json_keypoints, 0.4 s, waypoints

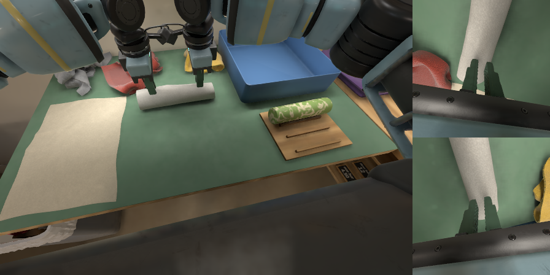R 614 -78 75, 11 0 -99, 99 -1 11, 12. L 612 68 74, 10 0 -99, -99 1 -10, 12. Base. Head -12 58. Camera 213 -14 388, 52 -11 -85, -21 -98 0
{"right": {"points": [601.1, -77.8, 194.7, 597.8, -77.7, 73.7, 630.0, -78.1, 77.1]}, "left": {"points": [600.1, 67.4, 193.7, 596.1, 67.9, 72.7, 628.4, 67.7, 76.0]}, "base": [0.0, 0.0, 0.000], "head": [-0.210, 1.011]}

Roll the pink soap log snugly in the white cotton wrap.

{"right": {"points": [593.3, -78.3, 183.9, 589.5, -78.2, 62.9, 621.7, -78.6, 66.2]}, "left": {"points": [592.6, 67.6, 183.2, 588.0, 68.1, 62.2, 620.3, 67.8, 65.4]}, "base": [0.0, 0.2, 0.000], "head": [-0.209, 1.010]}
